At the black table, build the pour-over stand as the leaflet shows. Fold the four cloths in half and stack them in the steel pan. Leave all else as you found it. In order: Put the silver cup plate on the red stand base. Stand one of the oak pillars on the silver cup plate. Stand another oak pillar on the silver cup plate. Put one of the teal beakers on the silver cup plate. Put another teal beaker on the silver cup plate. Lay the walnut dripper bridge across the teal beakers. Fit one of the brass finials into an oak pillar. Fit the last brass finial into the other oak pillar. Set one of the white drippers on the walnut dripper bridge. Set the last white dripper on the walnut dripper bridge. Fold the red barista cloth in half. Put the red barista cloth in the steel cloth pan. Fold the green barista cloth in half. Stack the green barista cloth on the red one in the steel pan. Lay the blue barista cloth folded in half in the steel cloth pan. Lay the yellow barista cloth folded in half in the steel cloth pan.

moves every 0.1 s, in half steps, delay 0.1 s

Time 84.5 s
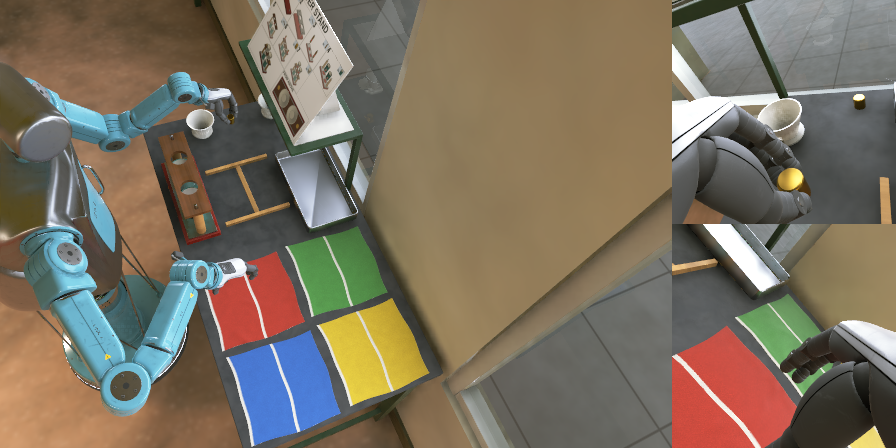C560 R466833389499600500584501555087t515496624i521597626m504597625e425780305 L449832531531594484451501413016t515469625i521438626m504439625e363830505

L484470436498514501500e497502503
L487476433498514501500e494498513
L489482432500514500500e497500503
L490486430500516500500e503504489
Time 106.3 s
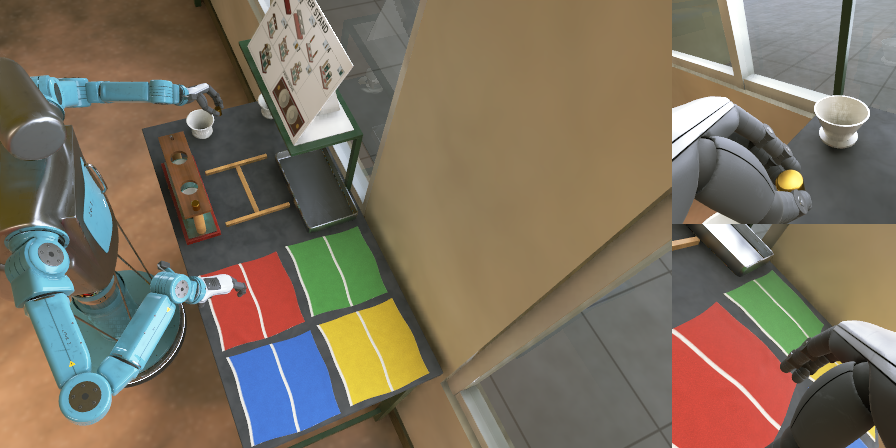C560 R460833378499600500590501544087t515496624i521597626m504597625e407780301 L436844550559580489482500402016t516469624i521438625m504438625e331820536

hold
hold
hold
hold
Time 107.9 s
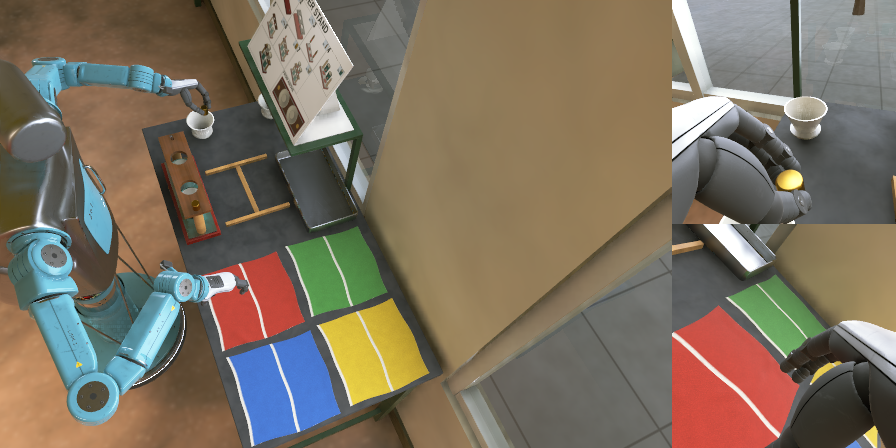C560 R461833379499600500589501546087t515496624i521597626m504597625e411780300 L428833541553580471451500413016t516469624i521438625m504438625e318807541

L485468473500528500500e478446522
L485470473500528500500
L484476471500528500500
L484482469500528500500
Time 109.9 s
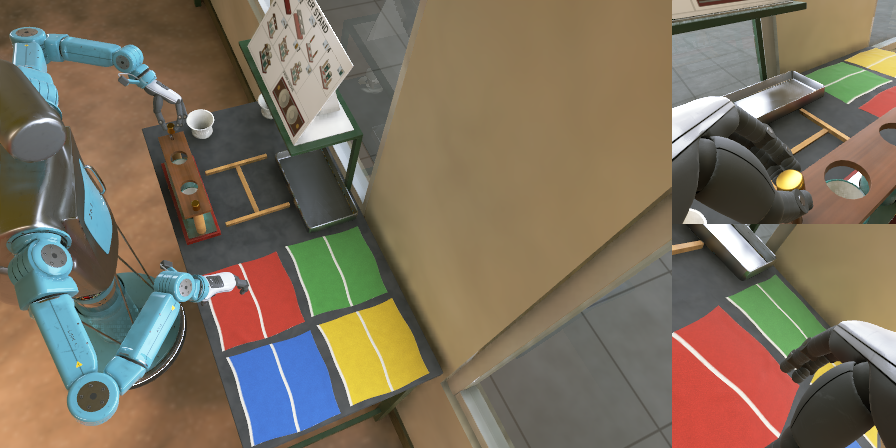C560 R461833379499600500589501546087t515496624i521597626m504597625e411780300 L407823511504580440400500493016t517469624i521438625m504438625e309787547

L497512499
L500504500
hold
Lt500486496m500504499
hold
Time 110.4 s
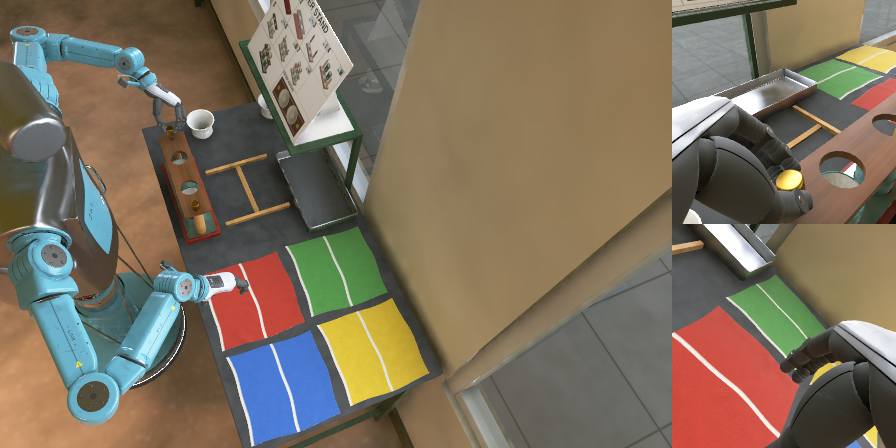C560 R461833379499600500589501546087t515496624i521597626m504597625e411780300 L407825510503580440400500495016t517469624i521438625m504438625e309787547

hold
L500500500502500499500
L500500500504500501500
L499500498504500501500
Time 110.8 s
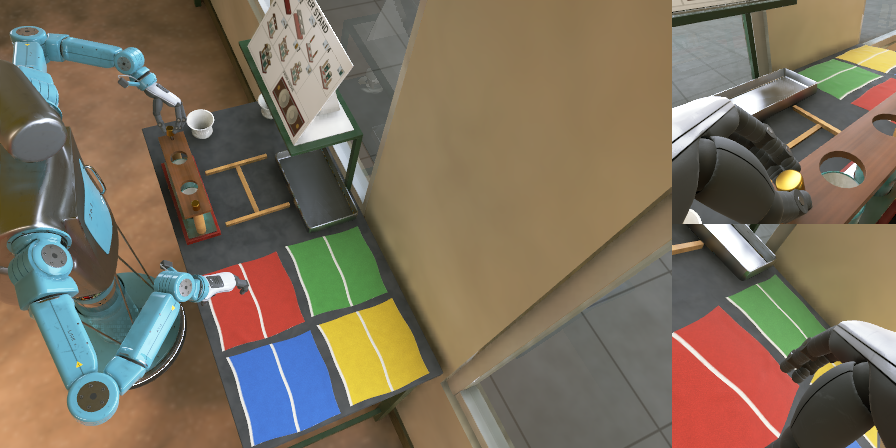C560 R461833379499600500589501546087t515496624i521597626m504597625e411780300 L407825510503580440400500495016t516469624i521438625m504438625e309787547

L499500498504500501500
L500500500504500499500
L500500500506500500500
L499500498506500500500
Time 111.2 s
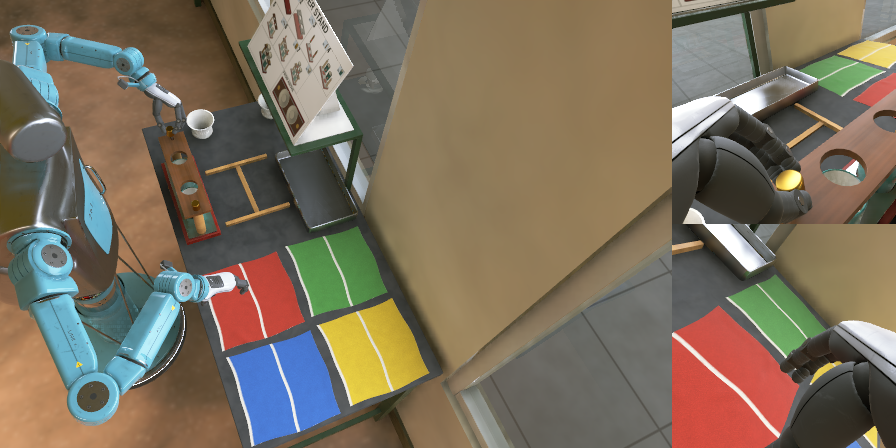C560 R461833379499600500589501546087t515496624i521597626m504597625e411780300 L407825510503582443400500495016t516469624i521438625m504438625e310786547

L499500498506500500500
hold
L498504501504500499500
L498508501
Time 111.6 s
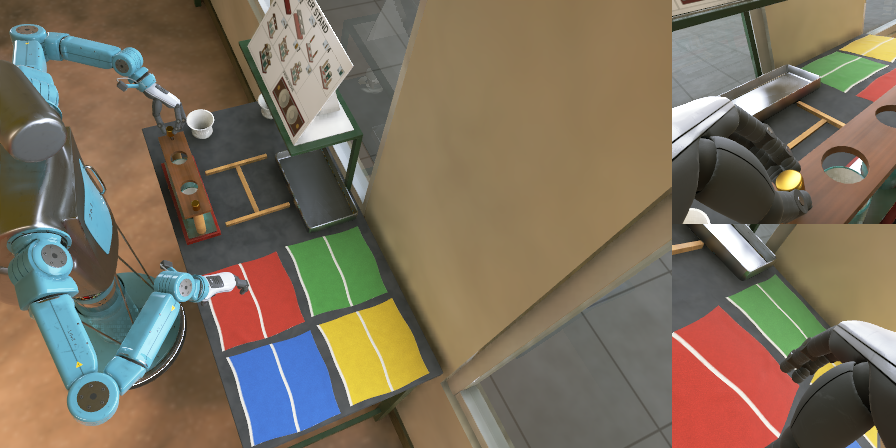C560 R461833379499600500589501546087t515496624i521597626m504597625e411780300 L407825510503584446400500495016t516469624i521438625m504438625e310786547

L499510498
L499512498i499510497m500506498
L500512500
L501512502
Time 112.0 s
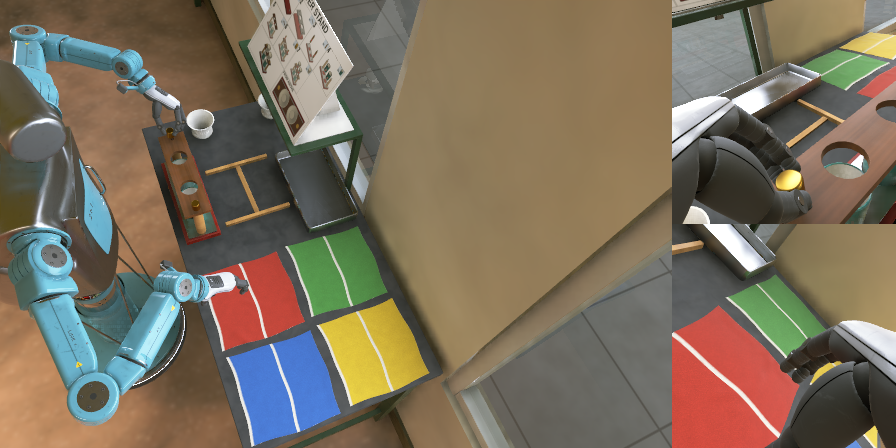C560 R461833379499600500589501546087t515496624i521597626m504597625e411780300 L407827510504585447400501495016t516469624i521438625m504438625e309786547

L500512500
L500512500
L500510500501500502500
L500508500
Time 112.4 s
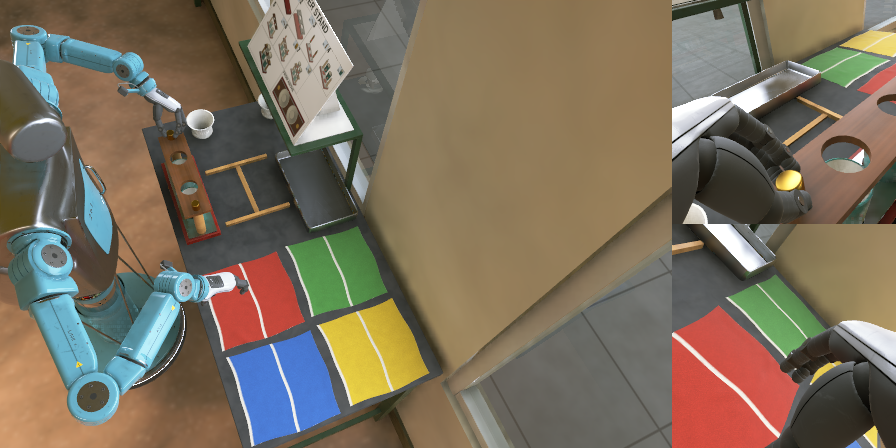C560 R461833379499600500589501546087t515496624i521597626m504597625e411780300 L407830510503585447400501495016t516469624i521438625m504438625e310786547

L500506500
L500506500
hold
hold
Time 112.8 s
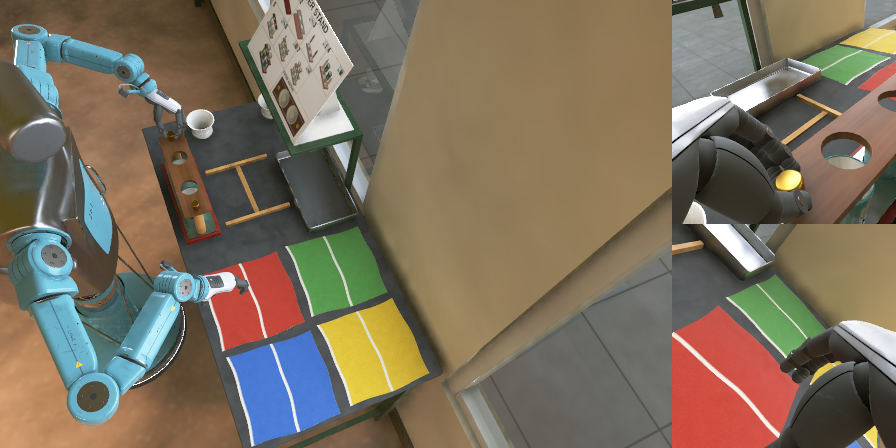C560 R461833379499600500589501546087t515496624i521597626m504597625e411780300 L407831510503585447400501495015t516469624i521439625m504438625e310786547

L500500500500500500500
hold
hold
hold
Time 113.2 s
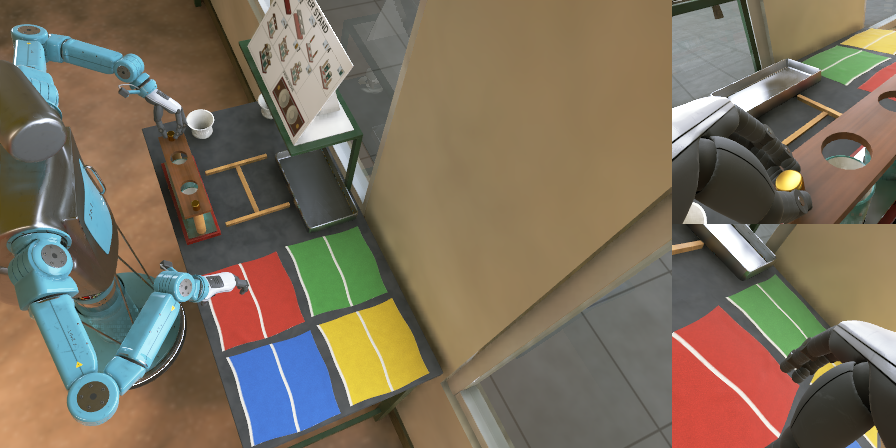C560 R461833379499600500589501546087t515496624i521597626m504597625e411780300 L407831510503585447400501495015t516469624i521439625m504438625e310786547

L500500500
hold
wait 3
Lt500492498i500505498m500503499
Lt500499500i500501500m500501500
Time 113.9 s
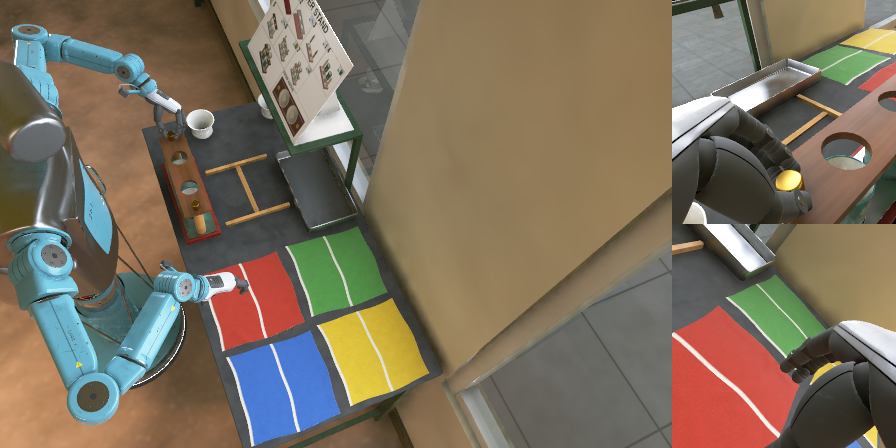C560 R461833379499600500589501546087t515496624i521597626m504597625e411780300 L407831510503585447400501495016t516469624i521439625m504438625e310786547

Lt500501500i500499500m500499500
Lt500501500i500498500m500498500
Lt500501500i500498500m500497500
Lt500502500i500497500m500497500
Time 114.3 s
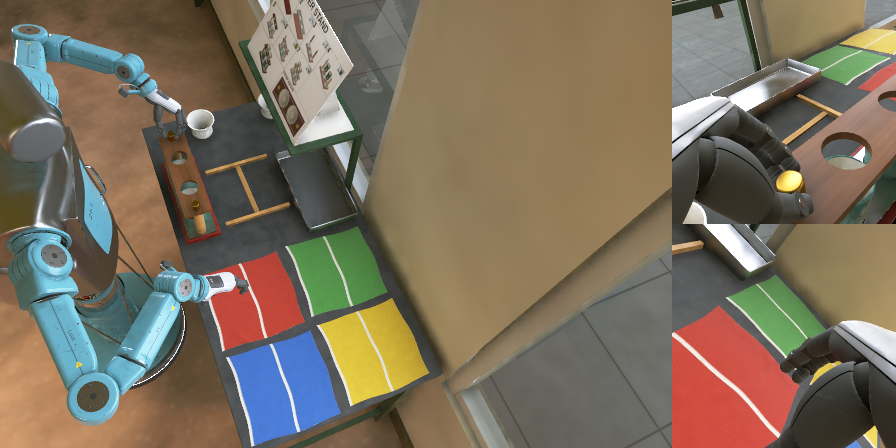C560 R461833379499600500589501546087t515496624i521597626m504597625e411780300 L407831510503585447400501495019t516471625i521437625m504437625e310786547

Lt500508500i500492500m500492500
Lt500512500i500487500m500488500
hold
hold
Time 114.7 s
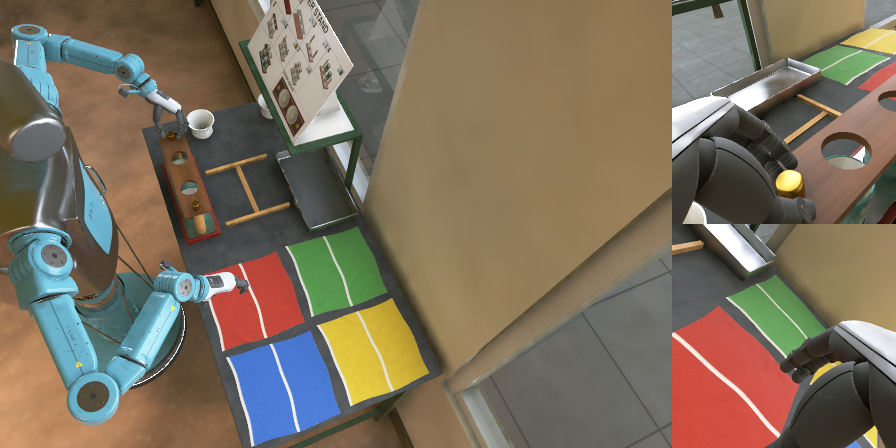C560 R461833379499600500589501546087t515496624i521597626m504597625e411780300 L407831510503585447400501495034t516478625i521429625m504429625e310786547

hold
hold
hold
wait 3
L497486505
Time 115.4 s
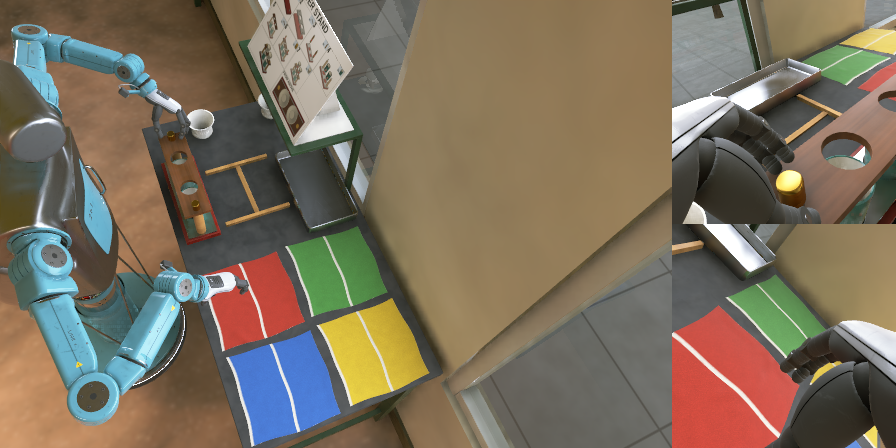C560 R461833379499600500589501546087t515496624i521597626m504597625e411780300 L407831510503585447400501495046t516484625i521423625m504423625e310786547

L495472510t500502500i500498500m500497500
L494460521497496499500
L492458534496490499500
L489470550491484499500t500507500i500494500m500494500
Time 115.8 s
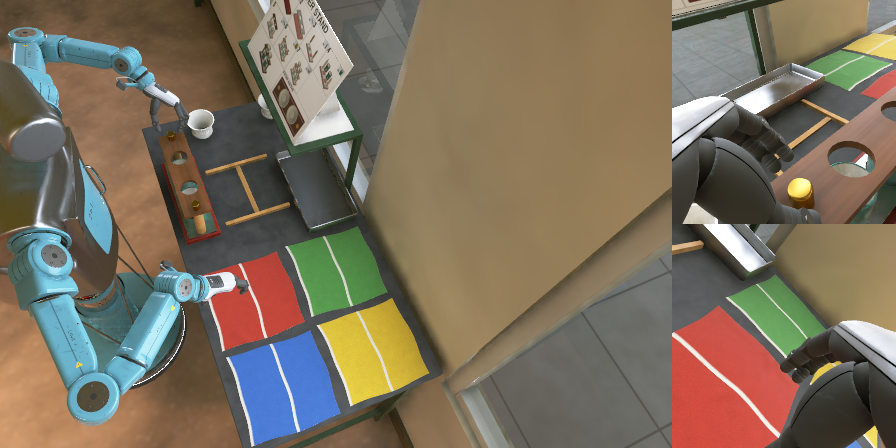C560 R461833379499600500589501546087t515496624i521597626m504597625e411780300 L406825513505584446400501493049t516485625i521421625m504421625e308788546

L488488561489478497500t500503500i500498500m500498500
L489500564487476498500t500507500i500494500m501494500
L490504566487474498500t500502500i500498500m501498500
L490504566486474496500t500507500i500493500m500493500
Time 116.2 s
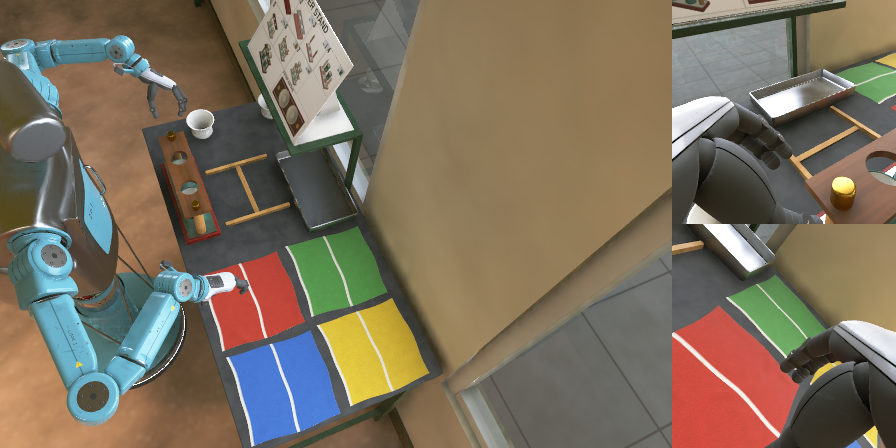C560 R461833379499600500589501546087t515496624i521597626m504597625e411780300 L404822526515579441403501477060t515491625i521416625m504416625e303794541

L489506564488474495500t500502500i500498500m500498500e483516480
L491508564489474497500t500507500i500493500m500493500
L492512561489474497500t500503500i500497500m500497500
L499524557491474497500t500508500i500492500m500493500
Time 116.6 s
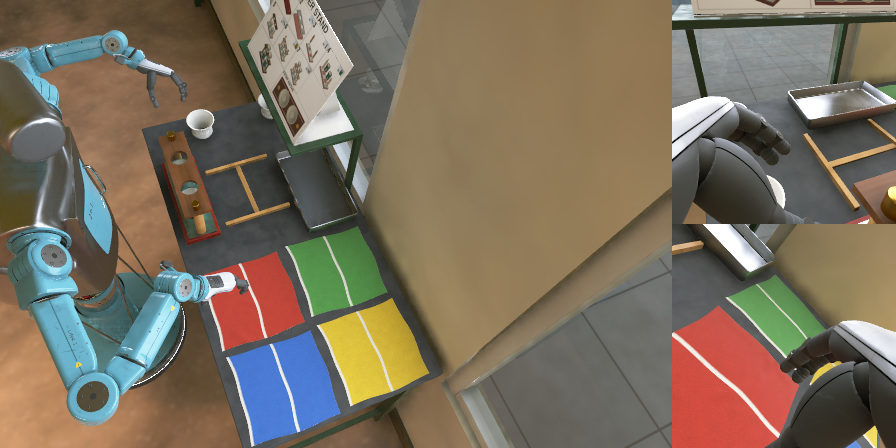C560 R461833379499600500589501546087t515496624i521597626m504597625e411780300 L402824541530572438410500457073t515497625i521409626m504409626e299799536

L506536553492472496500t500511500i500489500m500489500
L512550549492472496500t500514498i500487499m500486500
L517558545494472496500i500491498
L519562544494472496500
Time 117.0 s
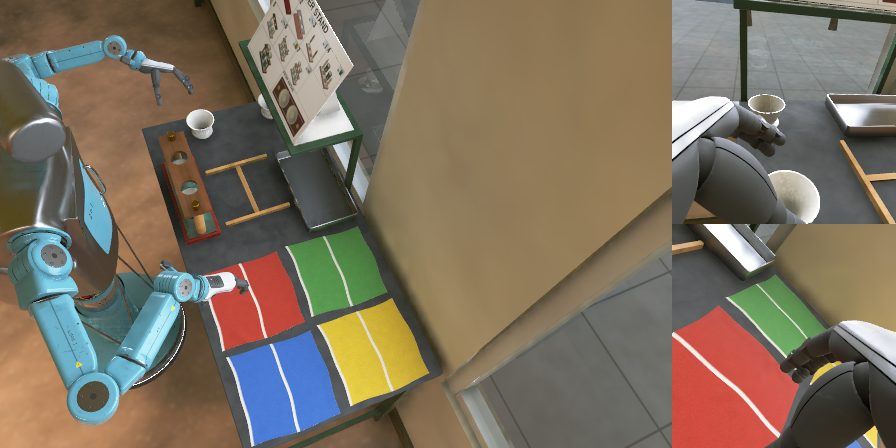C560 R461833379499600500589501546087t515496624i521597626m504597625e411780300 L405833551544568441420500440096t515510623i521395625m504395626e300803534

L520564542496472495500
L521568533497476497500e517524494
L523568520497480497500
L522562503i500497499
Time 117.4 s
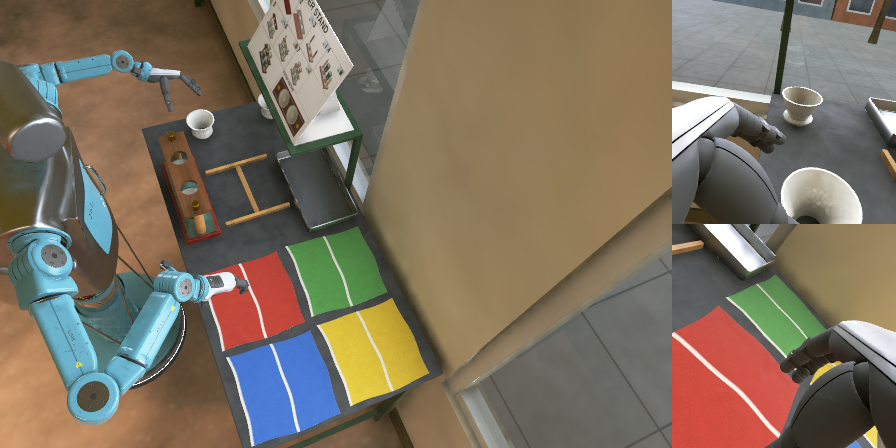C560 R461833379499600500589501546087t515496624i521597626m504597625e411780300 L410845558554565447430500428096t515512623i521397625m504394626e302808532

L518554492500494500500
L515540489
L511528490
L504516494
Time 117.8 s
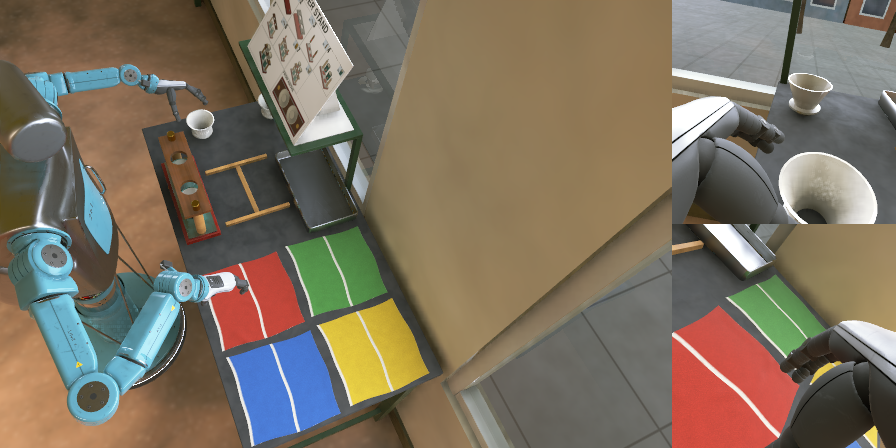C560 R461833379499600500589501546087t515496624i521597626m504597625e411780300 L413855557557564449433500426096t515512623i521395625m504394626e306813531

hold
hold
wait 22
L502502499
L505504496
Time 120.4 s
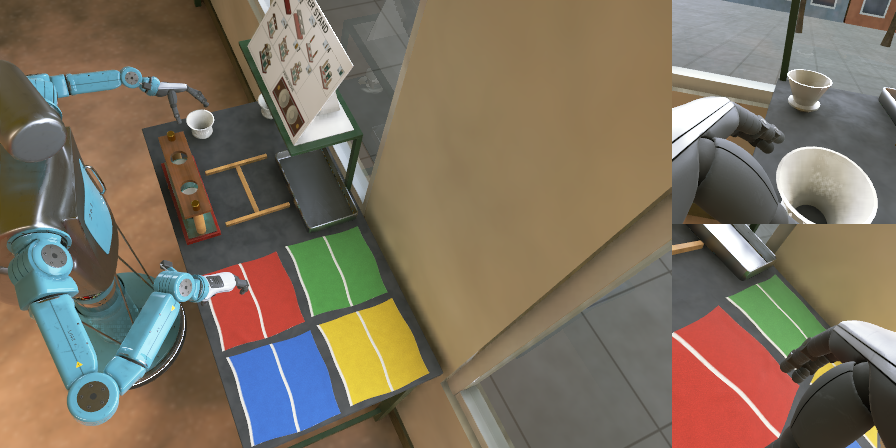C560 R461833379499600500589501546087t515496624i521597626m504597625e411780300 L414856556557564449433500426096t515512623i521395624m504394626e307814530

L506506494
L506508494
L506508494
L506508494
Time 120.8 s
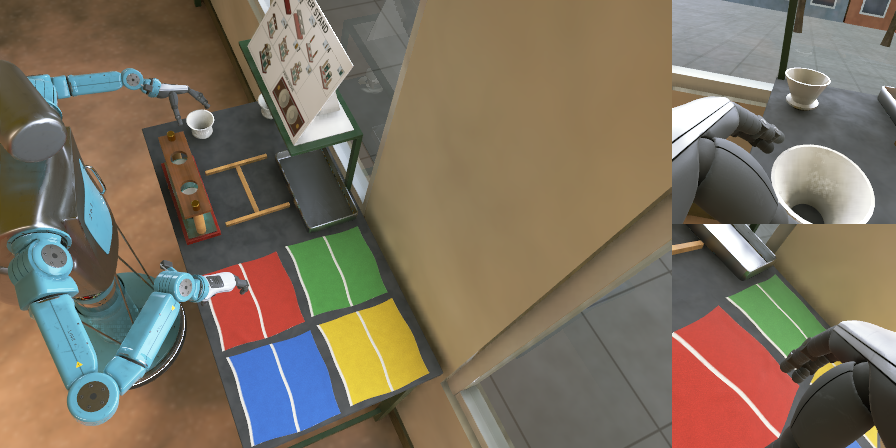C560 R461833379499600500589501546087t515496624i521597626m504597625e411780300 L415858555557564449433500426096t515512623i521395624m504394626e308815530

L506508494
L507508496
L506508494
L506508494
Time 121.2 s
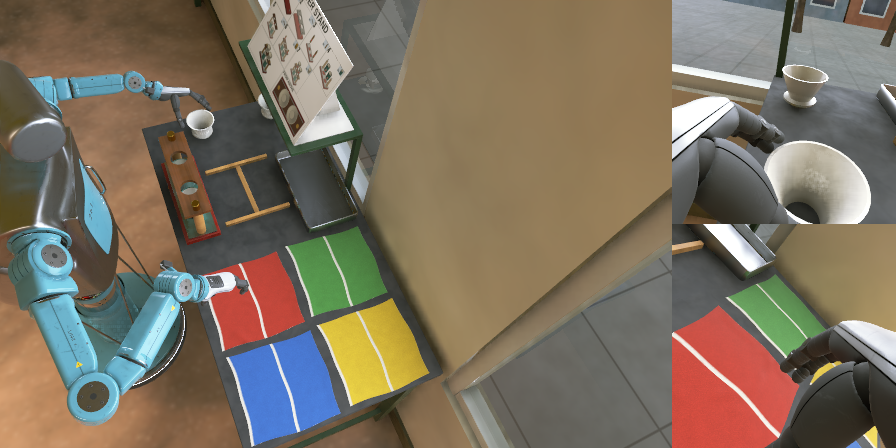C560 R461833379499600500589501546087t515496624i521597626m504597625e411780300 L416859554557564449433500426096t515512623i521395624m504394626e309816529

L506508494
L507506496
L508506493
L508508493
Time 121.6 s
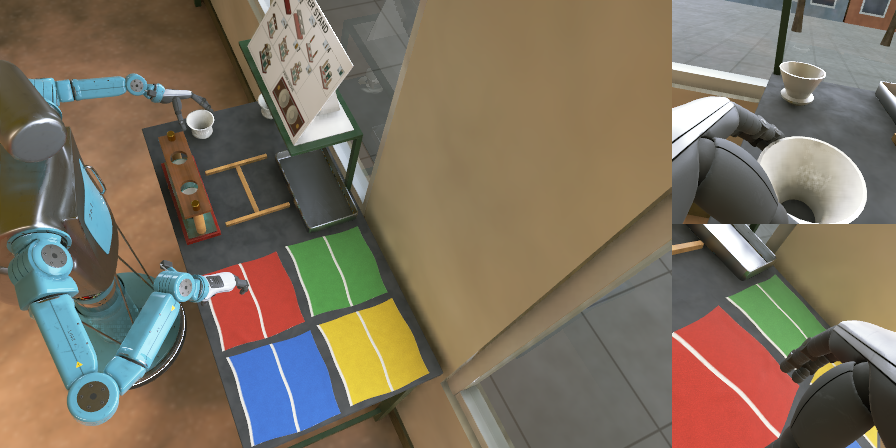C560 R461833379499600500589501546087t515496624i521597626m504597625e411780300 L418861553557564449433500426096t515512623i521395624m504394626e310817529

L506508494
L506508494
L506508494
L506508494
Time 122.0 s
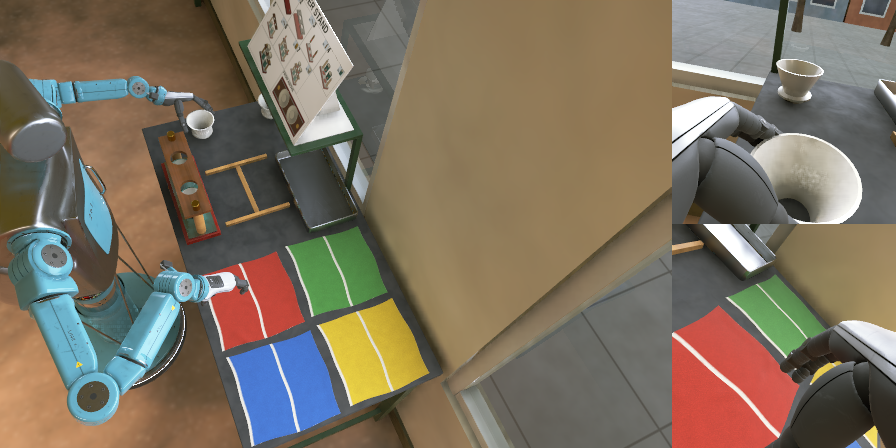C560 R461833379499600500589501546087t515496624i521597626m504597625e411780300 L419862552557564449433500426096t515512623i521395624m504394626e311818529

L504506494
hold
hold
hold
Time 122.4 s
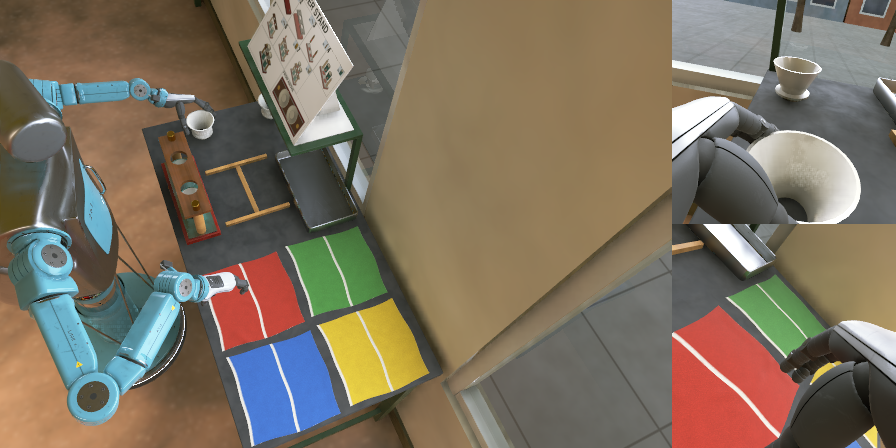C560 R461833379499600500589501546087t515496624i521597626m504597625e411780300 L420863551557564449433500426096t515512623i521394624m504394626e312819528

Lt500490502m500504500
hold
Lt500491501m500504500
Lt500499500m500504500
Lm500504500
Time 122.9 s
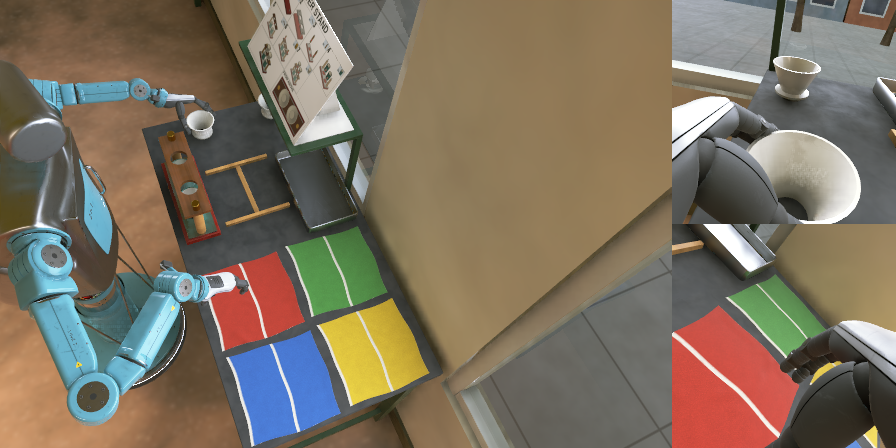C560 R461833379499600500589501546087t515496624i521597626m504597625e411780300 L420863551557564449433500426093t515505624i521394624m504400625e312819528

Lm500504500
Lm500505499
Lm500505500
Lm500505500
Lm500506500
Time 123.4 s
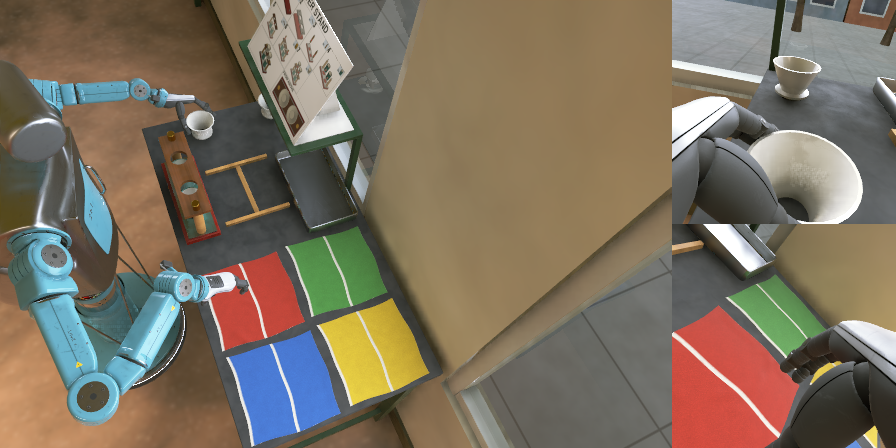C560 R461833379499600500589501546087t515496624i521597626m504597625e411780300 L420863551557564449433500426091t516506624i521394624m504406625e312819528

Lm500505500
Lm500505500
Lm500505500
Lm500505500
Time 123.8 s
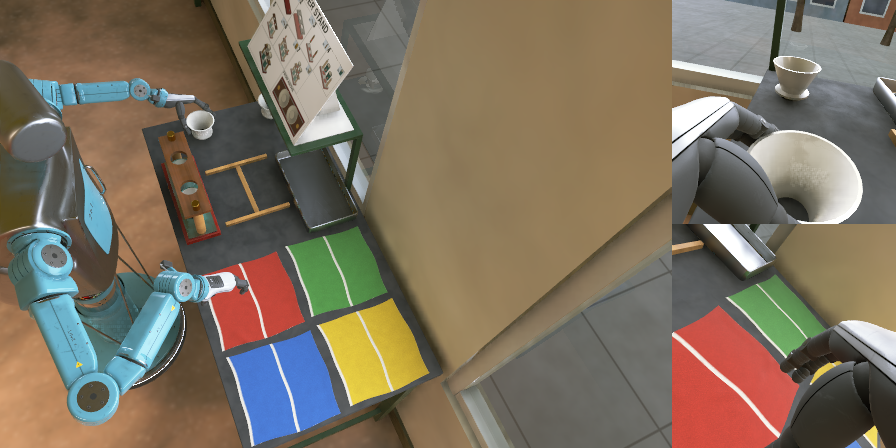C560 R461833379499600500589501546087t515496624i521597626m504597625e411780300 L420863551557564449433500426088t516506624i521394624m504411625e312819528

Lm500505500
Lm500505500
Lt500496501i500501501m499500500
Lt500489502i500505502m500501500
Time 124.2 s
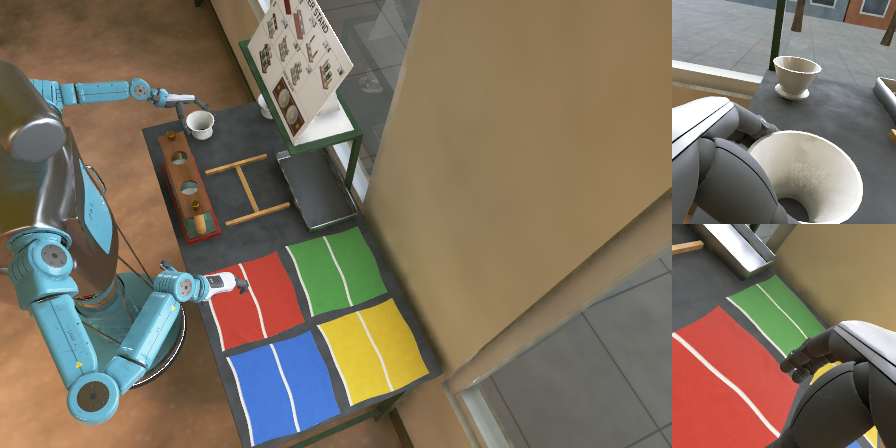C560 R461833379499600500589501546087t515496624i521597626m504597625e411780300 L420863551557564449433500426086t515506624i521394624m504416625e312819528

Lt500483502i500509503m500503500
Lt500483501i500510503m500506499
Lt500487501m500507499
Lt500488501i499511503m500508499
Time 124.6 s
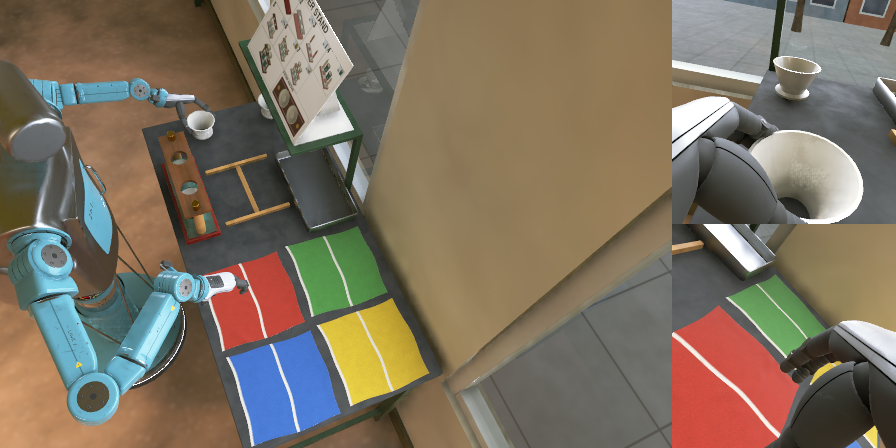C560 R461833379499600500589501546087t515496624i521597626m504597625e411780300 L420863551557564449433500426077t516498625i522397625m504416626e312819528

Lt500489500i499509502m500507499
Lt501487500m500505499
Li499506501
hold
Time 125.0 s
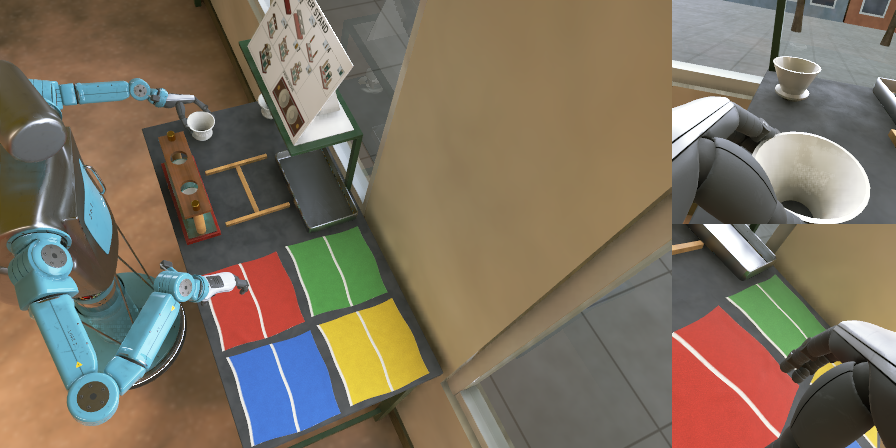C560 R461833379499600500589501546087t515496624i521597626m504597625e411780300 L420863551557564449433500426070t515497625i521403627m504421625e312819528

L500498500
L500492500t500486500i500505501m501506499
L500482500
L500476500
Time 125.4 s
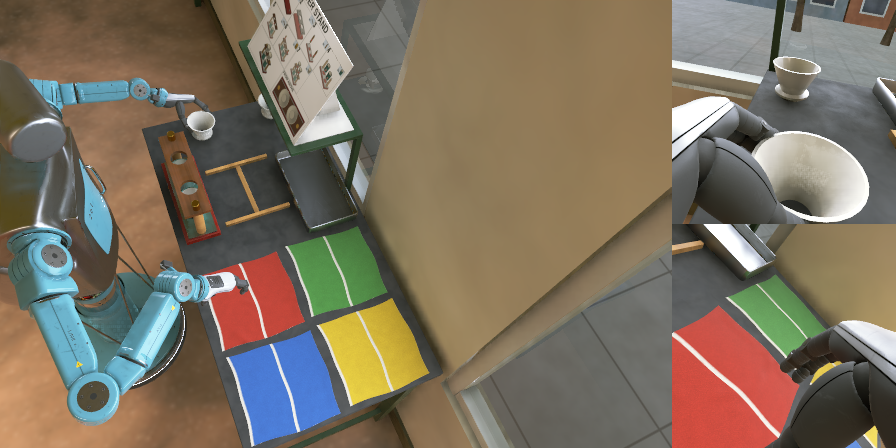C560 R461833379499600500589501546087t515496624i521597626m504597625e411780300 L420862551557564449433500426069t515496625i521404627m504420625e312818528

L500474500
L502474499
L501478502
L501484502
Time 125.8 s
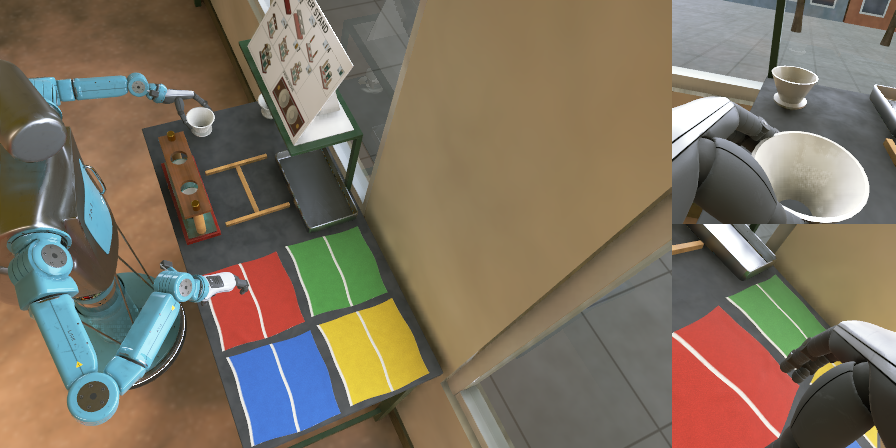C560 R461833379499600500589501546087t515496624i521597626m504597625e411780300 L420857551557564449433500426069t515496625i521404627m504420625e310816530

hold
hold
hold
L500486500499502498500
L502472499499504498500
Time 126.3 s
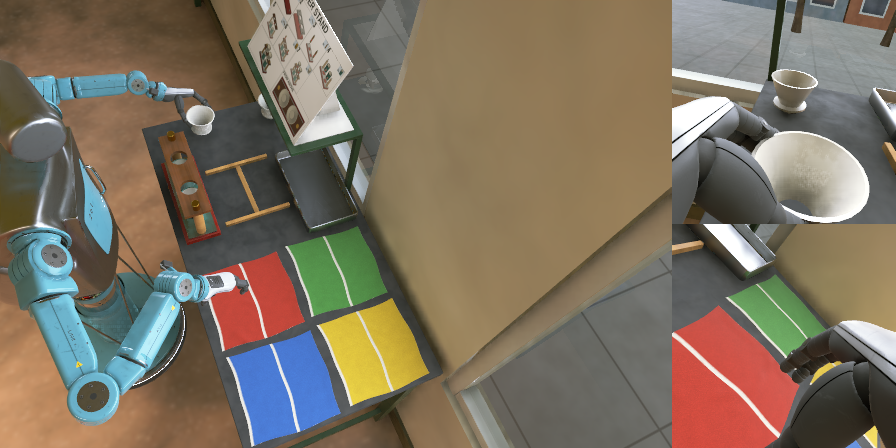C560 R461833379499600500589501546087t515496624i521597626m504597625e411780300 L420856551557564449433500426069t515496625i521404627m504420625e310816530

L504456499501504497500
L506446498501504497500
L506440498501506496500e494472521
L506436498501508496500e497472522
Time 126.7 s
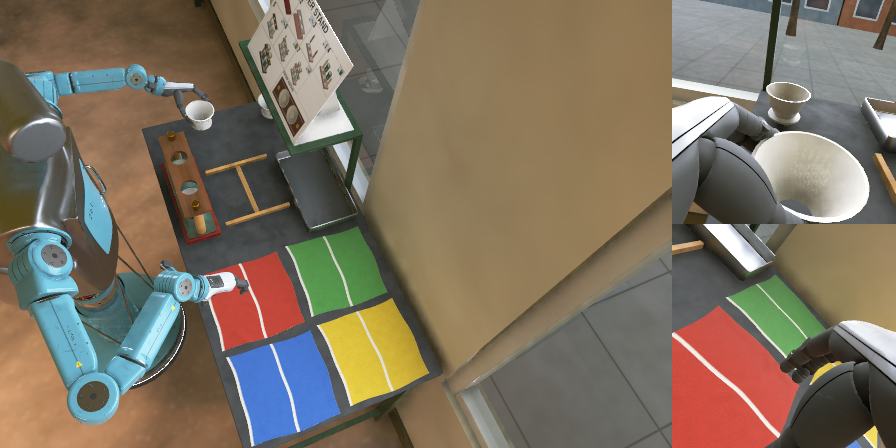C560 R461833379499600500589501546087t515496624i521597626m504597625e411780300 L421848551557564448431501427069t515496625i521404627m504420625e309813533

L506436492501510496500e497476518
L508436485499510496500
L511440475499512498500
L514446466499514498500
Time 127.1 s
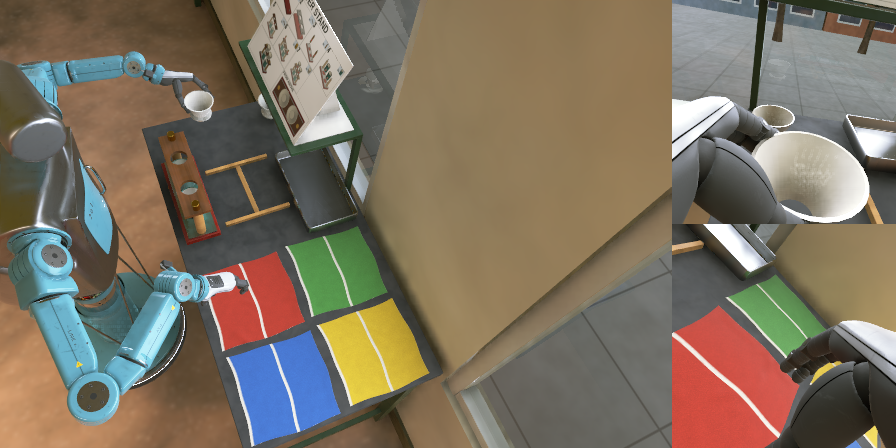C560 R461833379499600500589501546087t515496624i521597626m504597625e411780300 L422833548554562444426503433069t515496625i521404627m504420625e309806538

L516452459501514497500
L516460453499516498500
L517464448500518500500
L518464446500518500500
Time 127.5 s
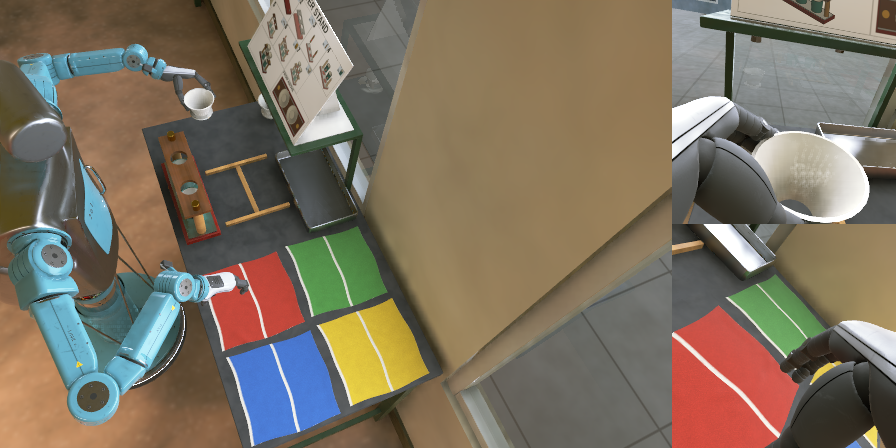C560 R461833379499600500589501546087t515496624i521597626m504597625e411780300 L425825540549562439420504440069t515496625i521404627m504420625e311804540

L516468446500516500500
L516470444500516500500
L514476441500516500500
L511482437500516500500
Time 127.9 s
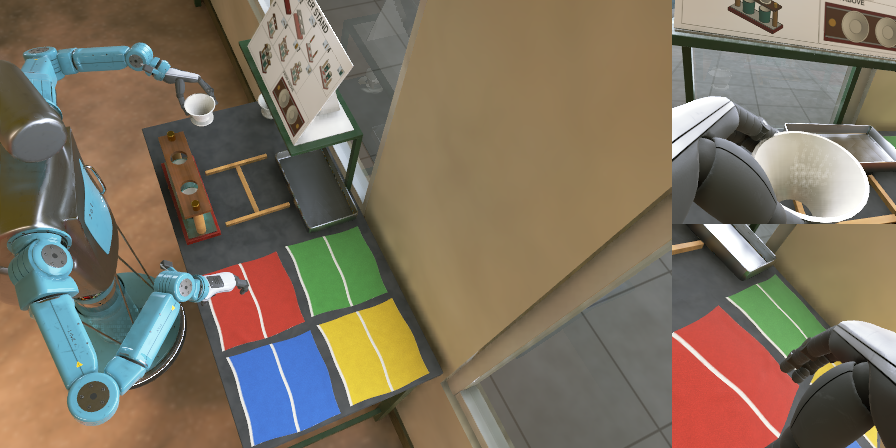C560 R461833379499600500589501546087t515496624i521597626m504597625e411780300 L428818529541562434413504450069t515496625i521404627m504420625e315800544

L509490436497514499500i500504501m500506500
L509494436497512499500
L509498436500512500500
L506500435500514500500
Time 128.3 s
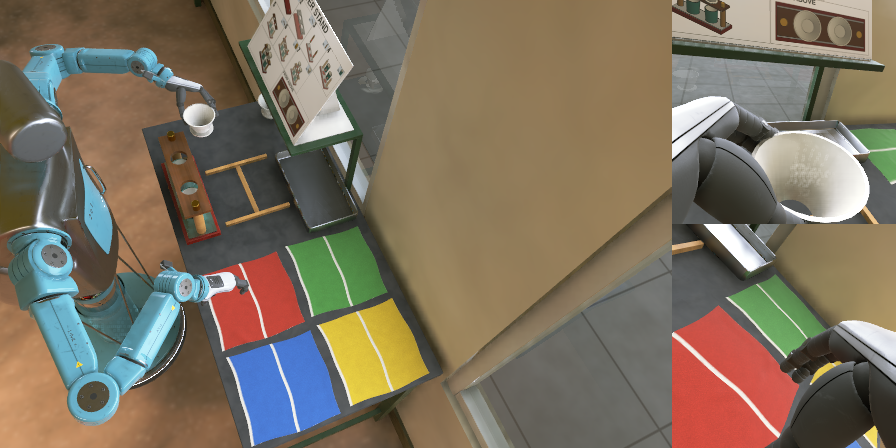C560 R461833379499600500589501546087t515496624i521597626m504597625e411780300 L430816515535562429409504459070t515496625i521402627m504420626e320800545

L506500435500514500500
L506500435500512500500
L506500435500512500500
L506500435500512500500
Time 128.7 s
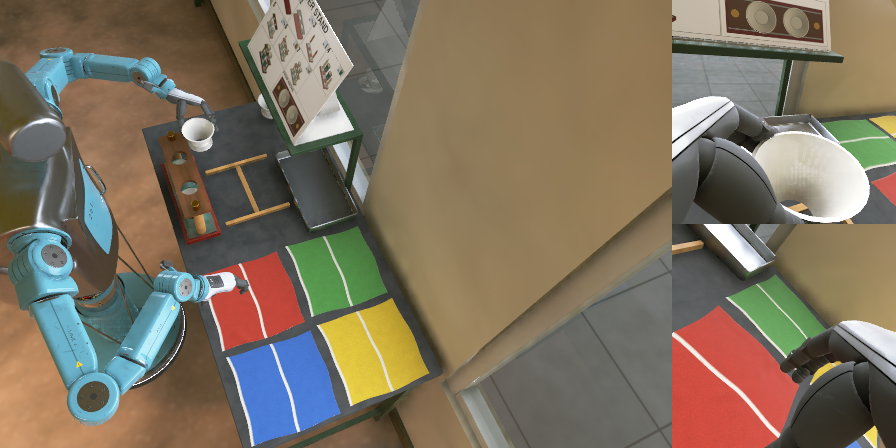C560 R461833379499600500589501546087t515496624i521597626m504597625e411780300 L431816501528562427405504468070t515496625i521402627m504420626e325803545

L506500435499512498500
L504500436499512498500
L500502435498514501500
L494506435498512501500
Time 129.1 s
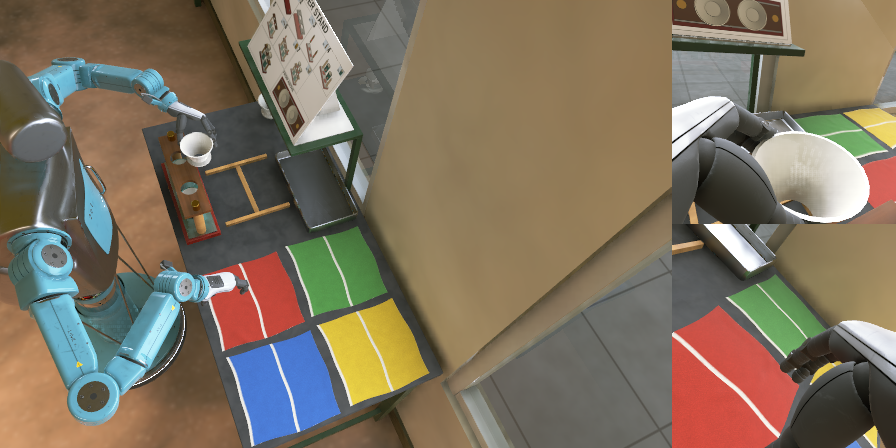C560 R461833379499600500589501546087t515496624i521597626m504597625e411780300 L432816486521562424403505477070t515496625i521402627m504420626e334810541

L486510437500512500500
L481512441500510500500
L480514450500508500500
L481518462500506500500
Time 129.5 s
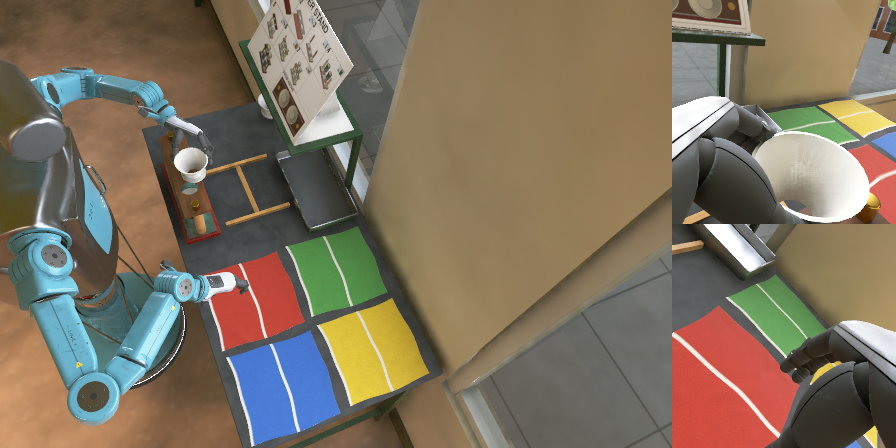C560 R461833379499600500589501546087t515496624i521597626m504597625e411780300 L429818474515562423401504485070t515496625i521402627m504420626e336814539

L487520479500504500500
L493522492
hold
L500504500
